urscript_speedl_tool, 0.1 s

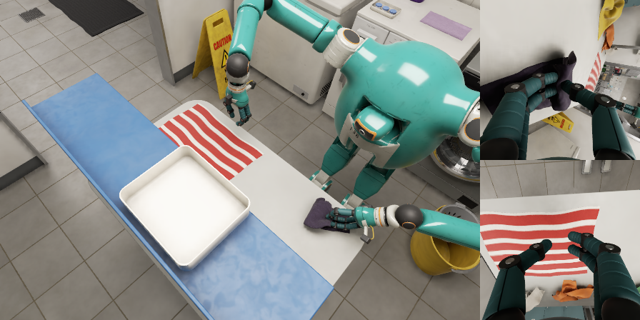R 7 836 737, 0 100 0, 71 0 -70, 24, tips 0 -21 145, 12 20 147, -12 20 147. L 326 944 393, -78 59 21, -57 -81 15, 4, tips 0 10 142, 12 -11 144, -12 -11 144. Base. Camera 1809, 2 83 55, 100 -2 0

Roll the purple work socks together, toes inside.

speedl(in_tool([0.000, 0.000, 0.000, 0.00, 0.00, 0.00]), a=5) # right
rq_move(206) # right
set_thumb([0.000, 0.000, 0.000]) # right
set_index([0.000, 0.000, 0.000]) # right
set_middle([0.000, 0.000, 0.000]) # right
speedl(in_tool([0.000, -0.024, -0.060, 0.00, 0.00, 0.00]), a=5) # left
rq_move(250) # left
set_thumb([0.000, 0.019, 0.015]) # left
set_index([0.000, -0.025, 0.015]) # left
set_middle([0.000, -0.018, 0.015]) # left
set_base([0.000, 0.000, 0.00])
